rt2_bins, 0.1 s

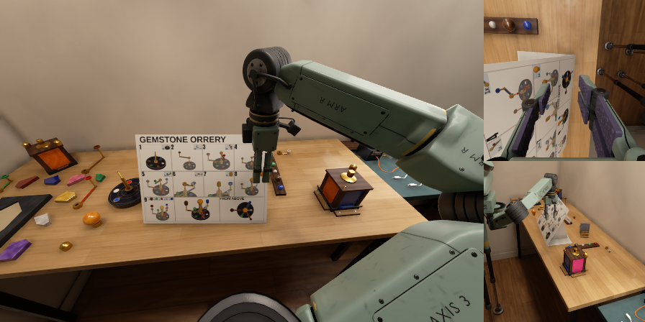R 579 -7 218, 1 -1 -100, -99 -17 -1, 42. Base. Camera 242 9 514, 78 8 -62, 10 -99 0

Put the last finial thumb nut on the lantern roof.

0 121 146 125 128 128 141 166 128 128 128
